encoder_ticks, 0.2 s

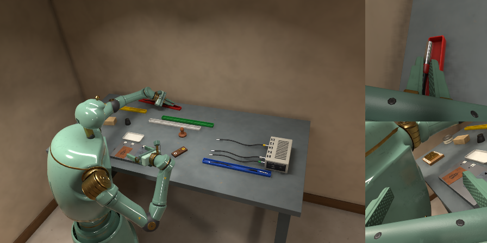R joints 49 21 -17 125 -91 104 -54, 341 -48 201, -51 85 -13, 85 46 -25, 110. L joints 84 62 -69 43 -64 53 -122, 704 575 39, 79 -27 -54, -59 -54 -60, 10. Torso joints 185. Base. Camera 283 -1244 1196, 21 79 -58, 94 -32 -10
2603,2292,1849,3474,1011,3237,1438,110,3006,2756,1264,2541,1324,2646,664,10,185,0,0,2048

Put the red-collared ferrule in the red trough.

2603,2292,1850,3474,1011,3237,1438,110,3007,2754,1264,2538,1323,2648,663,20,185,0,0,2048
